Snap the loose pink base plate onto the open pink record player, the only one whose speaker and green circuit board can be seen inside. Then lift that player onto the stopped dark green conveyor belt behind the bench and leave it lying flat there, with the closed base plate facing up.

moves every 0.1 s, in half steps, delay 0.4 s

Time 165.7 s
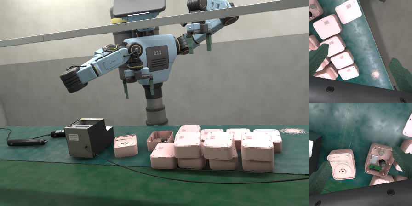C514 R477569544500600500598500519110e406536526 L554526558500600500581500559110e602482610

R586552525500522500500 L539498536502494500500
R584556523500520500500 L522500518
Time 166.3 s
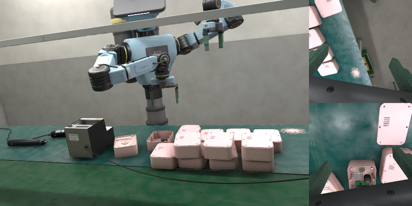C514 R506585553499600500600501493110e437537519 L573525576500600501574500567110e616488633

R564558519500514500500 L500500500
R552546515500512500500
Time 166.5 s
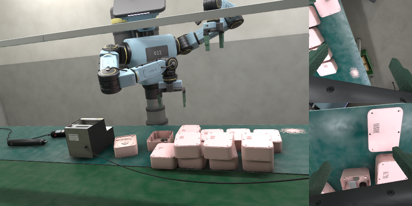C514 R514591555499600500599501485110e446541520 L574526576500600501575499567110e616488634

R536534510500508498500
R519520505500504498500
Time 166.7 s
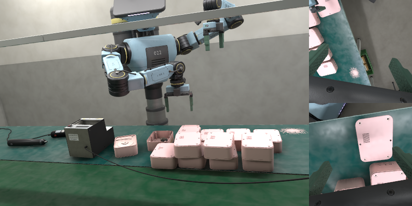C514 R523597558500600500598500479110e455546523 L574526576500600501575499567110e616488634

R506508501
hold
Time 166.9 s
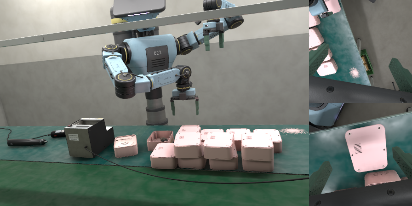C514 R529603560499600500596501474110e461549526 L574525576500600501575499567110e616488634

hold
R498514498
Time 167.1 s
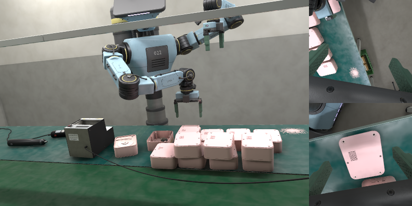C514 R533607561500600500596500471110e465551529 L574525576500600501575499567110e616488634

R498530498502500500500e492508501
R496542499e492512503
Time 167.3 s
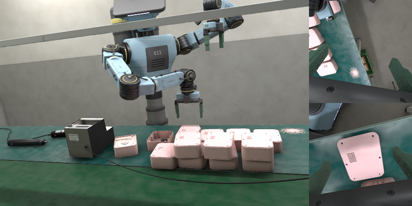C514 R533607561500600500596500471110e466552529 L574525576500600501575499567110e616488634

R496544499
R498542498
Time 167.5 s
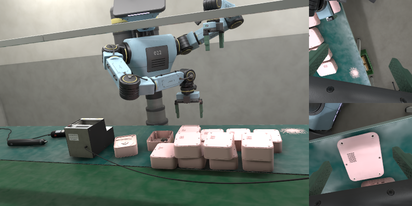C514 R533607561500600500596500471110e466552529 L574525576500600501575499567110e616488634

R498534498
R500522498
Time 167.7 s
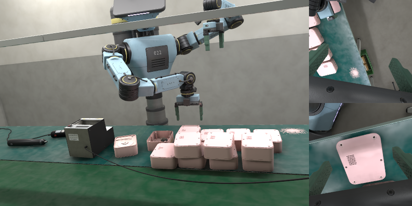C514 R533611561500600500596500471110e465553530 L574525576500600501575499567110e616488634

R500514500
R500508500
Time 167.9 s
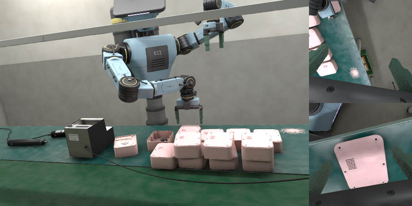C514 R532616561500600501596500471110e464555530 L574526576500600501575499567110e616488634

hold
R500500500
